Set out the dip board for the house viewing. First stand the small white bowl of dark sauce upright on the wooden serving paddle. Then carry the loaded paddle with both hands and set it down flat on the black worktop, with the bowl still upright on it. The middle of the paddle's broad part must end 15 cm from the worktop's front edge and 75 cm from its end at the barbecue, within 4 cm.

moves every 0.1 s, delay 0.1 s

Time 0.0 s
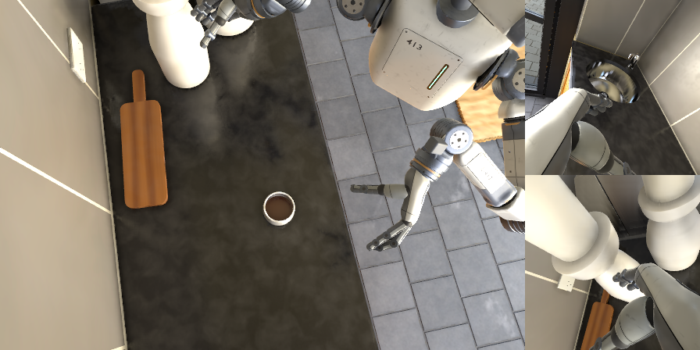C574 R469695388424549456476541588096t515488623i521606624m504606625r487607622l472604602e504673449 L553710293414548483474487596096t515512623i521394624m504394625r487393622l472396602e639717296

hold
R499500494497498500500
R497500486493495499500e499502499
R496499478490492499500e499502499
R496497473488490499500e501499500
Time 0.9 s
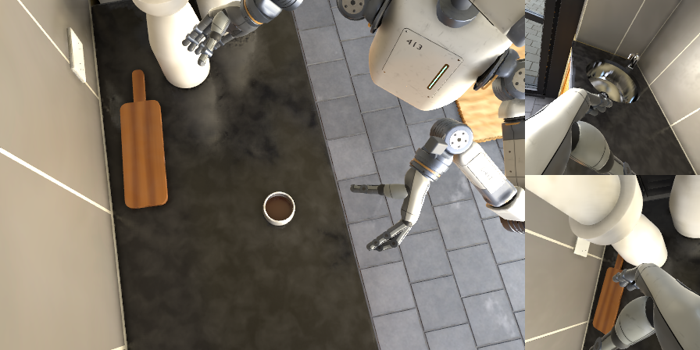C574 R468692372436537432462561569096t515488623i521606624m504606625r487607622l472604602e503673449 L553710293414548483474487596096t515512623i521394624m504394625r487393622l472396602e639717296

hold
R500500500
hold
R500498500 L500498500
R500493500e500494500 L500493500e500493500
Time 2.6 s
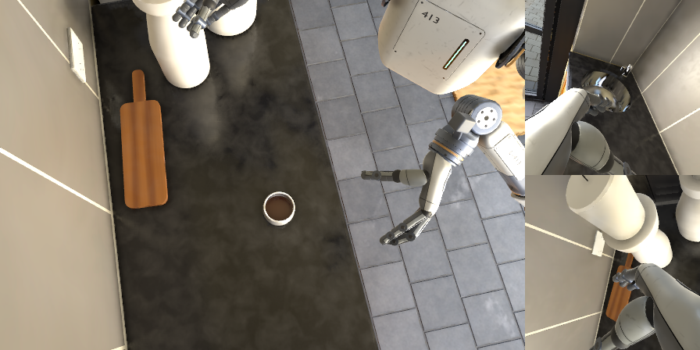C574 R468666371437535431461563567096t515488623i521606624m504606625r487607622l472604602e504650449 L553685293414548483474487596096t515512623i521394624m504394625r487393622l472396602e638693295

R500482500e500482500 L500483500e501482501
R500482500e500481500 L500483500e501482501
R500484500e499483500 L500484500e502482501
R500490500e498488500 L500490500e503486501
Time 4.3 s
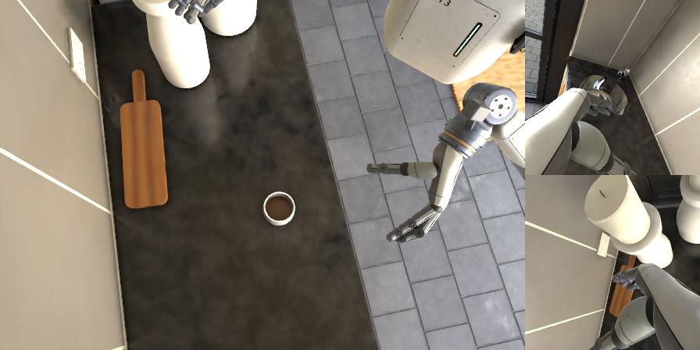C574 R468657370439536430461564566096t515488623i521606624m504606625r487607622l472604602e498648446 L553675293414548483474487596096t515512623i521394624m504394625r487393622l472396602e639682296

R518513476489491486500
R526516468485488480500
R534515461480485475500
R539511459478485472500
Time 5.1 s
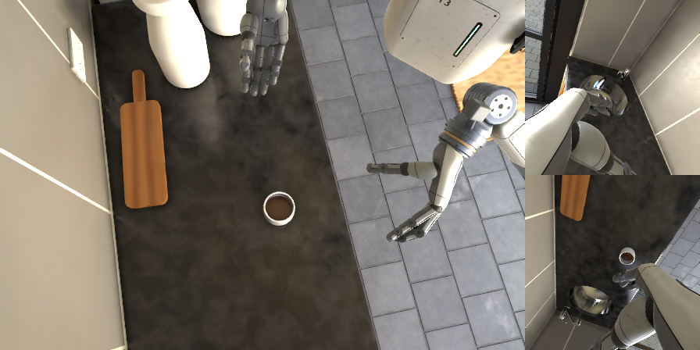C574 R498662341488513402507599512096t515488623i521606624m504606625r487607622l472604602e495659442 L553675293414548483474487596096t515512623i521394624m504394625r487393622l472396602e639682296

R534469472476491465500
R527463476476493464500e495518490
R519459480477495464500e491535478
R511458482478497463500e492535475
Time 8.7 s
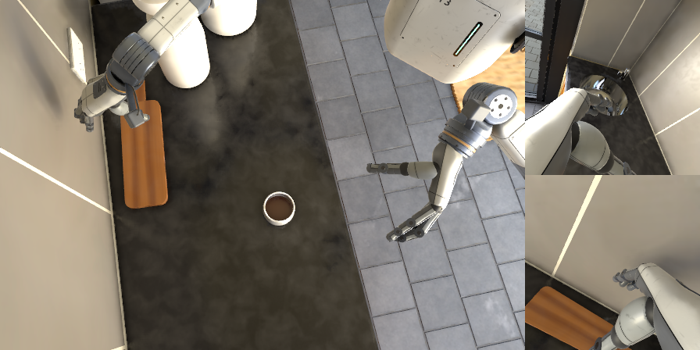C574 R426710342504600500401504484096t515488623i521606624m504606625r487607622l472604602e487668402 L553675293414548483474487596096t515512623i521394624m504394625r487393622l472396602e640681296

hold
hold
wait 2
Rt500498500i500503499m500501500
Rt500491496i500511495m500507497r500504498l500501499
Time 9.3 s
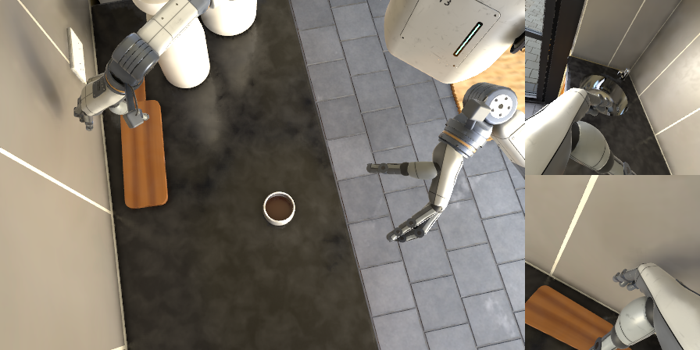C574 R426710342503600501401504485096t515488623i521606624m504606625r487607622l472604602e487669402 L553675293414548483474487596096t515512623i521394624m504394625r487393622l472396602e639681296

Rt500484491i500517490m500515491r500511494l499507496
Rt503480486i500519485m500516488r500515490l499511492
Rt499484487i500515488m500516487r500515489l498518484
Rt500491492i500510491m500511491
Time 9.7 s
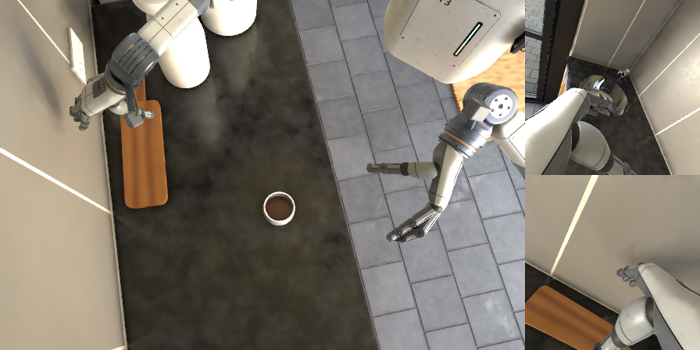C574 R426710342503600501401503484096t516472614i521622616m504620617r487617616l471609599e487669402 L553675293414548483474487596096t515512623i521394624m504394625r487393622l472396602e639681296

Rt497497497i500504496r500508493
Rt500499499r500506495
Ri500499499l499504496
R500502500 L500502500
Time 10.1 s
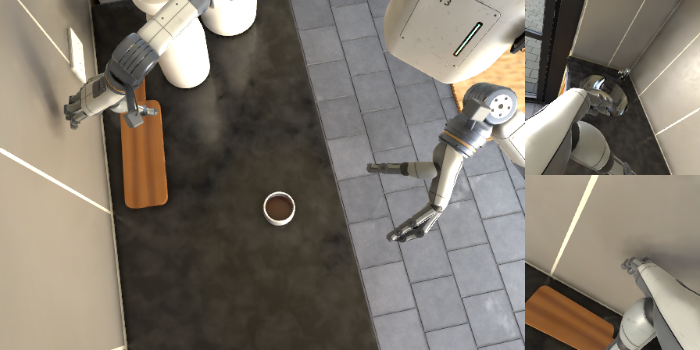C574 R426710342503600501401503484096t514464607i521630608m504630608r487629606l471620589e487669402 L553675293414548483474487596096t515512623i521394624m504394625r487393622l472396602e639681296

R500507500l499504496e500507500 L500507500e499508500
R500513500l499503496e500514500 L500513500e499514500
R500518500e500518500 L500518500e499518500
R500522500e500520500 L500521500e501521500
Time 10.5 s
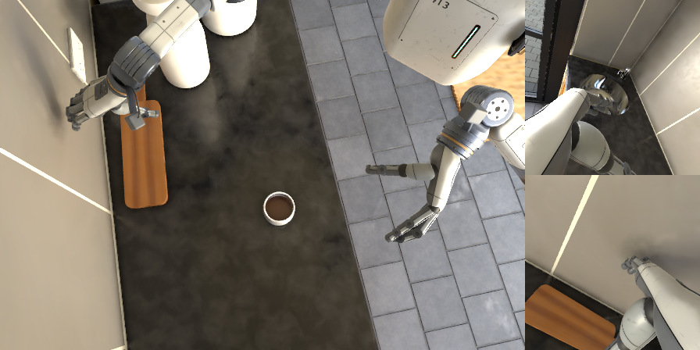C574 R426713342503600501401503485096t515464607i521629607m504631608r487631605l470624585e487672402 L553678293414548483474487596096t515512623i521394624m504394625r487393622l472396602e639685296

R500526500e500523501 L500527500e502525501
R500525500e500524500 L500526500e502524501
R500522500e500522500 L500522500e500522500
R500522500e500522500 L500522500e500522500
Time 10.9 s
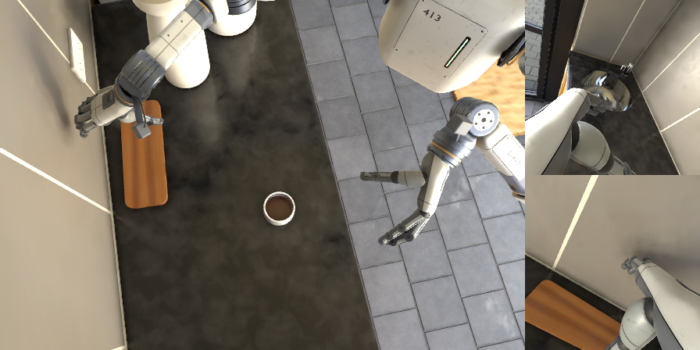C574 R426724342503600501401503485096t515464607i521629607m504631608r487631605l469625583e487681402 L553689293414548483474487596096t515512623i521394624m504394625r487393622l472396602e640695296

R500522500e500522500 L500522500e500522500
R500521500e500522500 L500522500e500521500
R500521500e500521500 L500521500e500521500
R500520500e500520500 L500519500e499520500
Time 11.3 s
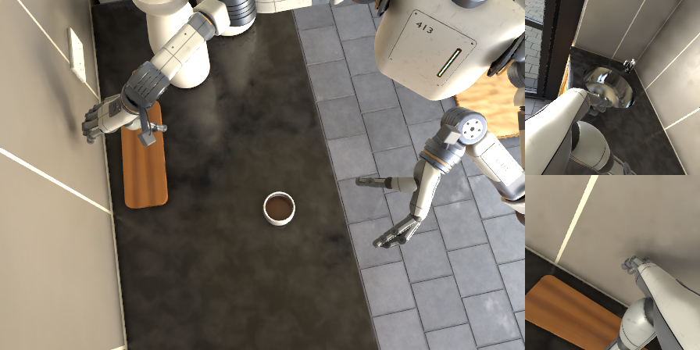C574 R426733342503600501401503485096t515464607i521629607m504631608r487631605l469625583e487691402 L553699293414548483474487596096t515512623i521394624m504394625r487393622l472396602e640704296

R500520500e500520500 L500519500e500520500
R500520500e500520500 L500520500e500520500
R500520500e500520500 L500520500e500520500
R500519500e500519500 L500519500e500519500
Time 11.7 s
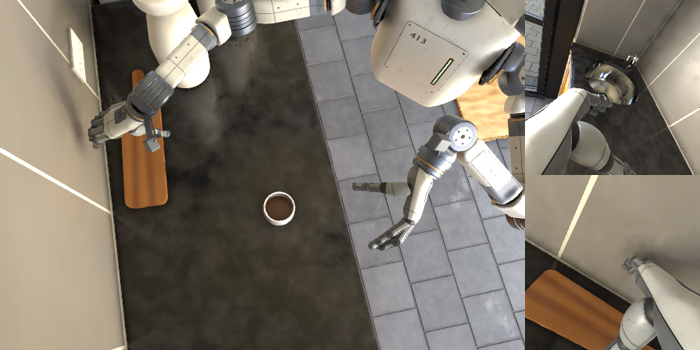C574 R426742342503600501401503484096t515464607i521629607m504631608r487631605l469625583e487700402 L553707293414548483474487596096t515512623i521394624m504394625r487393622l472396602e640713296

R500518500e500519500 L500518500e500518500
R500518500e500518500 L500518500e500518500
R500517500e500518500 L500517500e500518500
R500517500e500517500 L500517500e500517500
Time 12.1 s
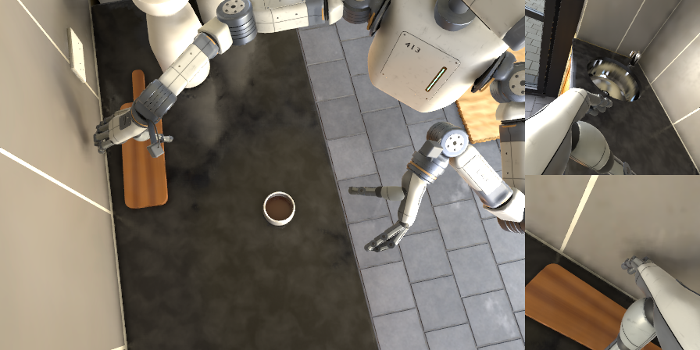C574 R426750342503600501401503484096t515464607i521629607m504631608r487631605l469625583e488708402 L553716293414548483474487596096t515512623i521394624m504394625r487393622l472396602e640721296

R500516500e500516500 L500516500e500516499
R500512500e499515500 L500512500e498515498
R500507500e500511500 L500507500e497510498
R500502500 L500502500
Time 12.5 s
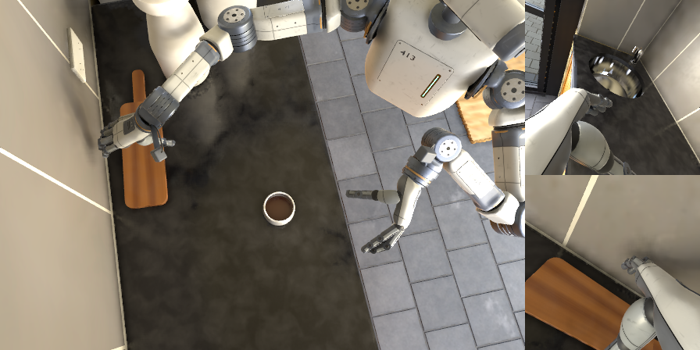C574 R426757342503600501401503485096t515464607i521629607m504631608r487631605l469625583e487715402 L553722293414548483474487596096t515512623i521394624m504394625r487393622l472396602e640728296

hold
hold
hold
hold
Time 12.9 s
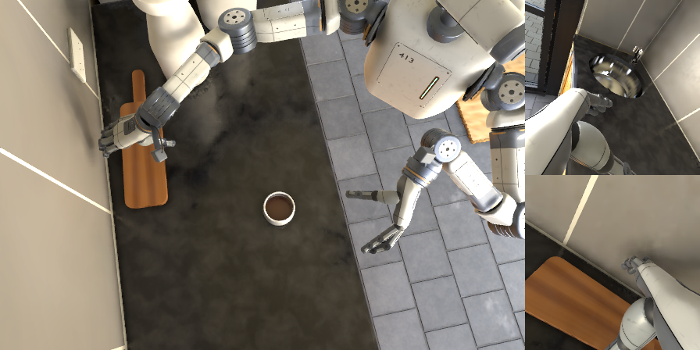C574 R426757342503600501401503484096t515464607i521629607m504631608r487631605l469625583e487716402 L553723293414548483474487596096t515512623i521394624m504394625r487393622l472396602e639729296

R500504500t500503502i500499501m500499501r500495504l501497504
R500509500t500510507i500494504m500496502
R500516501t500504503i500499501m500499500
R500521501t500511507i500494504m500495502r500499501
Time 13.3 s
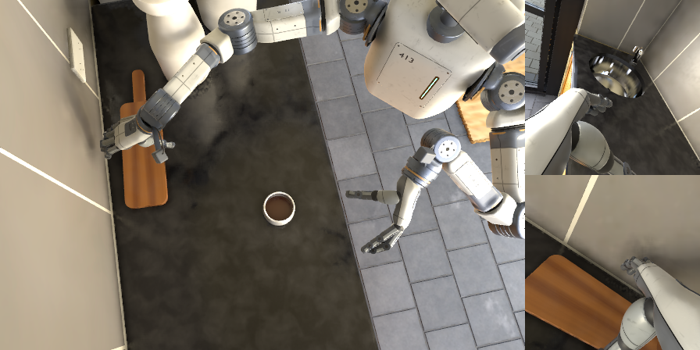C574 R426760342503600501401503484096t515469611i521626609m504628610r487627608l470622587e487717402 L553723293414548483474487596096t515512623i521394624m504394625r487393622l472396602e639729296

R499525501t500498499i500499501m500498502
R499526501t500503502i500497502m500498501
R500524501t500495497i500501500m500500501
R500521500t500504502i500498501m500499500
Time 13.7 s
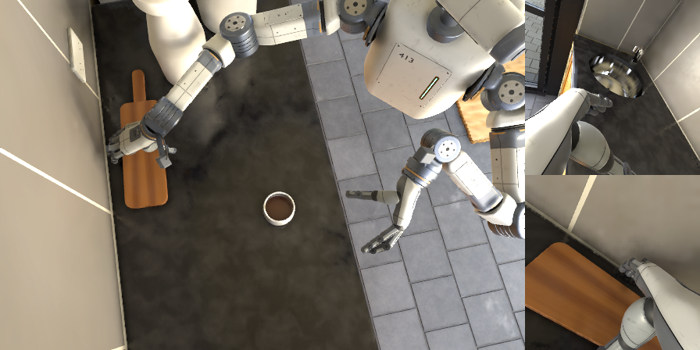C574 R425771342504600501401504484096t515472613i521624611m504626611r487626608l470622587e488721402 L553723293414548483474487596096t515512623i521394624m504394625r487393622l472396602e639729296

R500518500t500496498i500502499m500502500
R500513500t500503502i500499501m500500501
R500508500t500507504i500496502m500498501
R500506500t500497498i500501500m500499501
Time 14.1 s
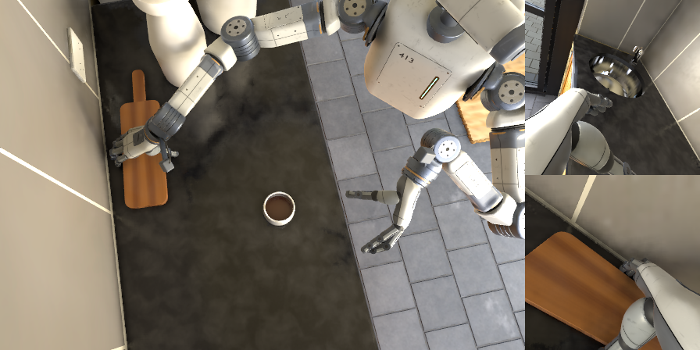C574 R425777342503600501401503485096t515472613i521624612m504627611r487626608l470622587e489724402 L554723293414548483474487596096t515512623i521394624m504394625r487393622l472396602e639729296

hold
Rt500492496m501499502
Rt500497498m501499502
hold
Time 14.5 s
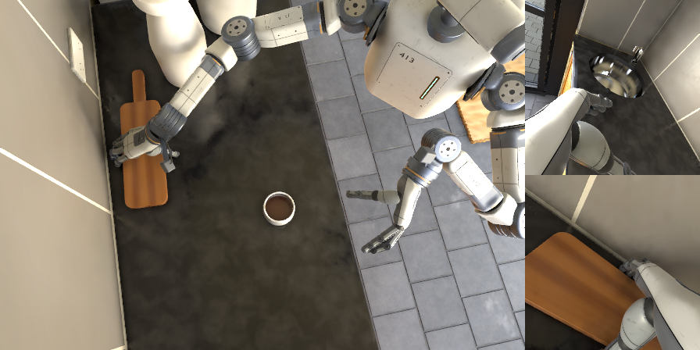C574 R425777342501600500401501485096t515468611i521625611m503626611r487626608l470622587e489724402 L554723293414548483474487596096t515512623i521394624m504394625r487393622l472396602e639729296

Rt500504503i500494505m501496505r500495504l501496504
R501501501t500505504i500494504m501496504
R501497501i500493504m501495504r500495504l501496504
R501497500t500503501i500493504m500493504r500495504l501497503
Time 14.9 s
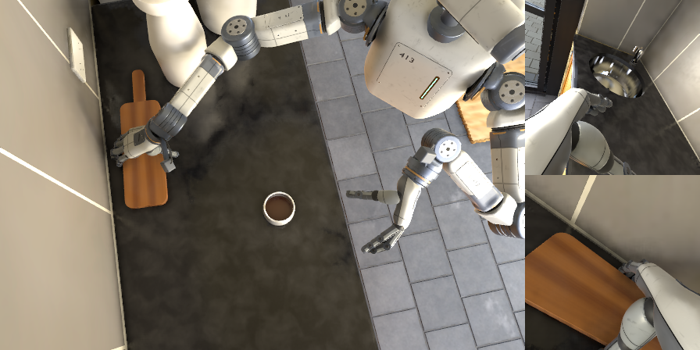C574 R425777342501600501401501485096t515471613i521621615m504626614r487622612l471618591e489724402 L554723293414548483474487596096t515512623i521394624m504394625r487393622l472396602e639729296

R501496500t500502501i500496503m500493504r500495504l500497503
R501497500i500502499m500494504r500495504l500496504
R500497500t500496497m500495504r500494504l500496504
Rm500494503r500494504l500495504
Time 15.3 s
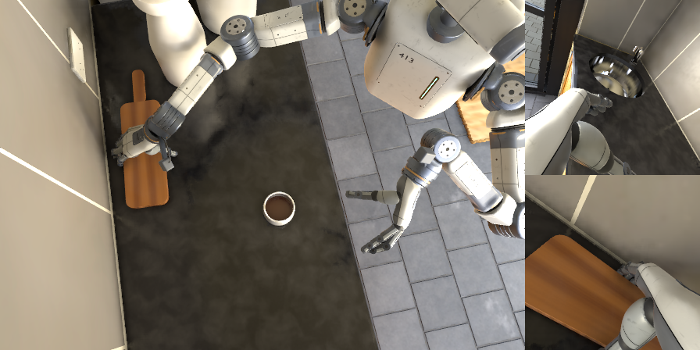C574 R425775342503600501401503484096t515474615i521618616m504619618r488616617l472614595e489723402 L553723293414548483474487596096t515512623i521394624m504394625r487393622l472396602e639729296

Rt500496497m500494503r500499500l500495504
Rm500494503r500500499l500496503
Rt500499499m500495503l500496503
Rm500494503l500493504
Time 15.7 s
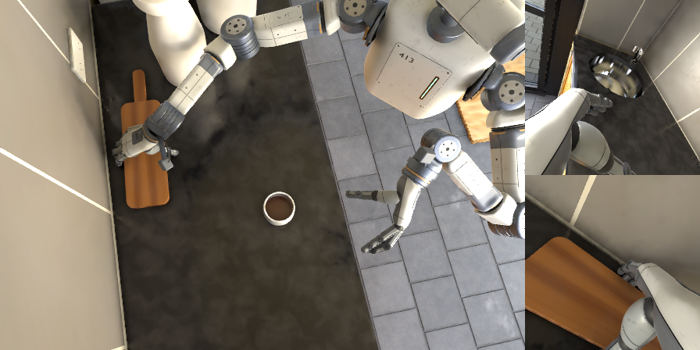C574 R425774342503600501401503484096t515469611i521620615m504615621r487614617l472608600e489723402 L553723293414548483474487596096t515512623i521394624m504394625r487393622l472396602e639729296

Rm500493503
Rt500499500m500492503
Rm500492503l500501500
Rm500492503
Rt500503502i500498501m500496501l500505497
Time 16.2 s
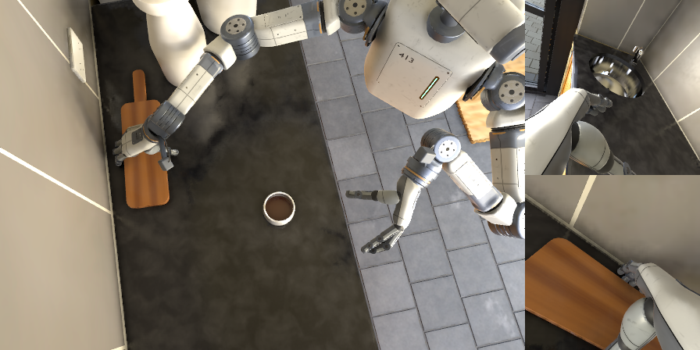C574 R425774342502600501401502484096t515467611i521620615m504614623r487614617l472603603e489723402 L553723293414548483474487596096t515512623i521394624m504394625r487393622l472396602e639729296

Rt500512507i500492503m500492501r500498501
Rt501524511i500486505m500488501r500496501
Rt502533511i499482506m500484502r500495502
Rt502528507r500496501
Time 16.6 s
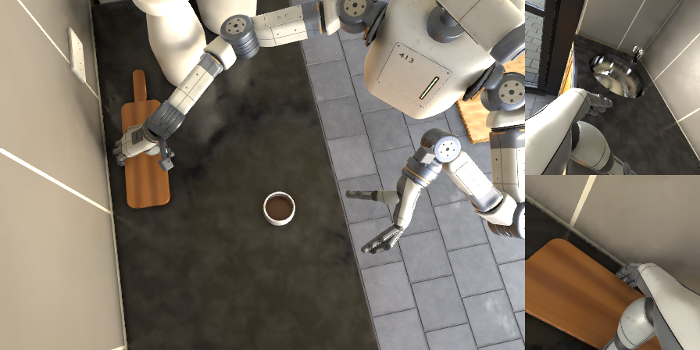C574 R425774342502600501401502484096t516485620i521610619m504610623r488612618l472606601e489723402 L553723293414548483474487596096t515512623i521394624m504394625r487393622l472396602e639729296

Rt501528504i500485505m500483503l500497502
Rt501529503i500483505m501482503r500498501
Rt499513503i500498500m500504499r499505498l500501500
Rt499505502i500506495m500511497r499509497
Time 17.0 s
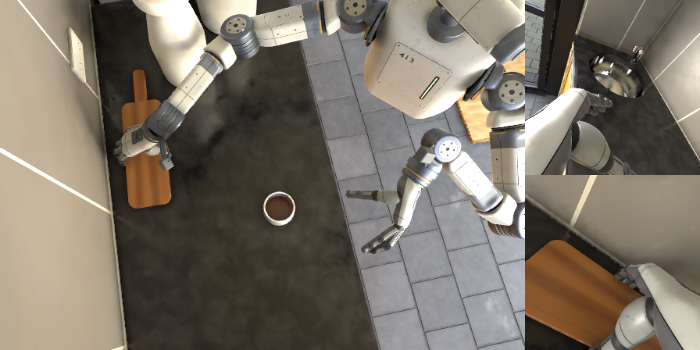C574 R425774342502600501401502484096t516489622i521608621m504609624r488610619l472603603e489723402 L554723293414548483474487596096t515512623i521394624m504394625r487393622l472396602e639729296

Rt501515503m500515496r499510496
Rt503524503i501509495m500513496r500502499
Rt504530502i502499502m500506499r500497502
Rt505536501i502494505m500496503r500495503
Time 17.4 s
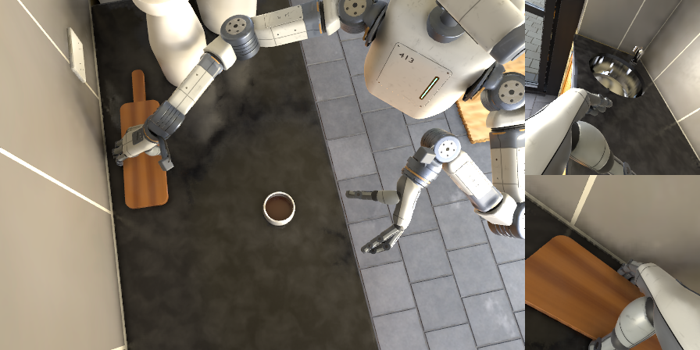C574 R426774342504600501401504484096t516498624i521619614m504624619r487619616l472604602e489723402 L554723293414548483474487596096t515512623i521394624m504394625r487393622l472396602e639729296

Rt505535500i502494505m500491504r501491505
Ri502494505m500491503r501487506
Rm500488503r501485506
Ri501494504m500484504
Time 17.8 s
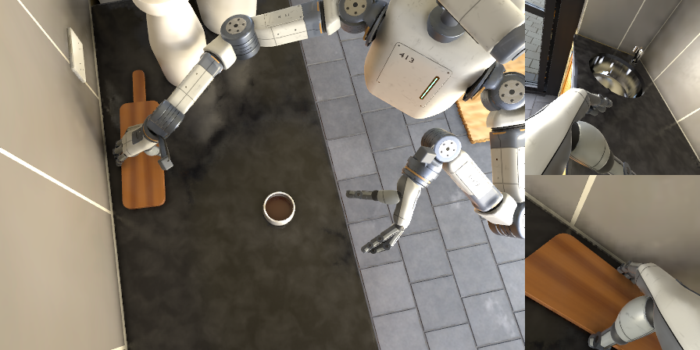C574 R426774343504600501401504484096t519502626i523622615m504621621r487620616l472605602e489723402 L554723293414548483474487596096t515512623i521394624m504394625r487393622l472396602e639729296

Ri500491506m500483505r501487505
Rt502533499i500491505m501483504
Rm501483504
Rt499514501i498484507m501488502r501492503l500498501
Rt496506500i498477509m500484503r501490503
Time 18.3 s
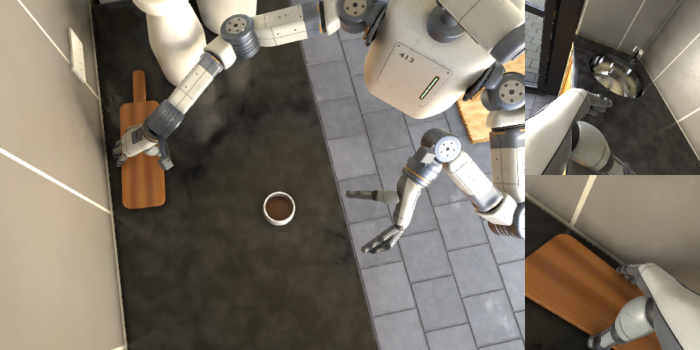C574 R425774343503600501401503484096t520501626i523621617m504619622r487619617l472605602e489723402 L554723293414548483474487596096t515512623i521394624m504394625r487393622l472396602e639729296

Rt497524499i498470510m500480503r501489504
Rt498535499i499472509r501493502
Rr500495502l499502499
Rt501538500i499476507
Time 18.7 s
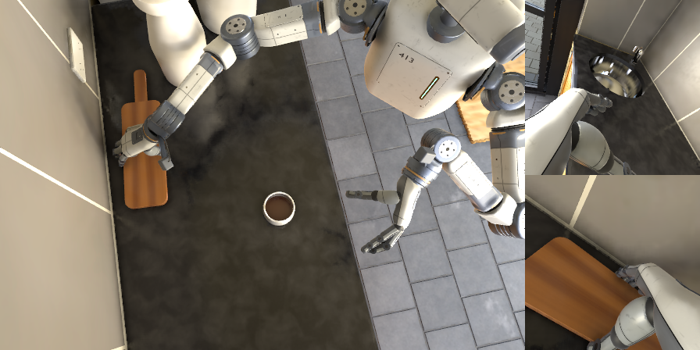C574 R425774342502600500401502484096t518494624i522614620m503613623r487613619l473600605e489723402 L553723293414548483474487596096t515512623i521394624m504394625r487393622l472396602e639729296

hold
Rt501538499i499476507
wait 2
R502502500t502539500i499477507
R504502498500499498500
R509502494500497498500
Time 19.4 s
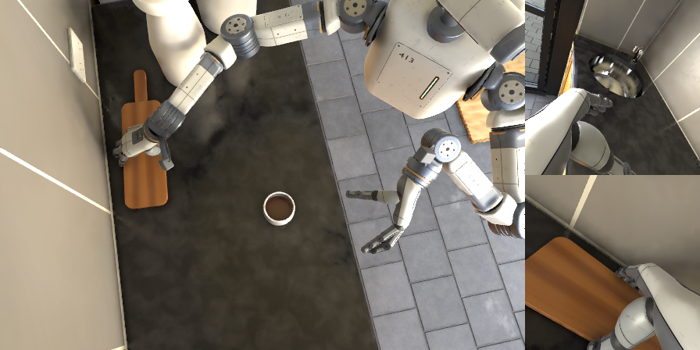C574 R425774342502600500401502484096t518494624i522614620m503613623r486613619l472601604e489723402 L553723293414548483474487596096t515512623i521394624m504394625r487393622l472396602e639729296

R514501489501496498500
R519501483501494499500
R523501479501491499500t499540499i500478507
R527501476501490499500e501500497
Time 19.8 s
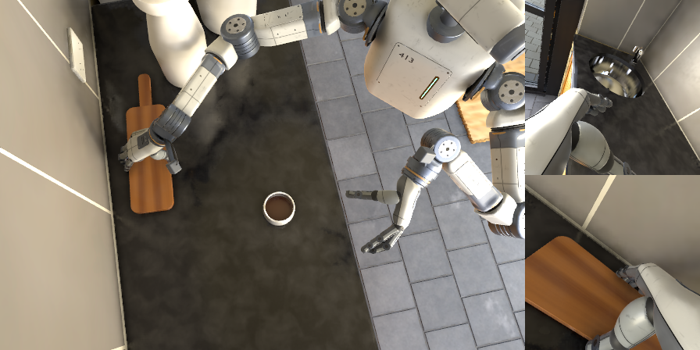C574 R430774338502600500402502479096t520494624i521615620m502613623r486613619l472601604e489724403 L553723293414548483474487596096t515512623i521394624m504394625r487393622l472396602e639729296

R530501474500489498500e500499494
R531501473500488498500
R530501473501488499500t498540499i501479507r500496501
R530501473501488499500
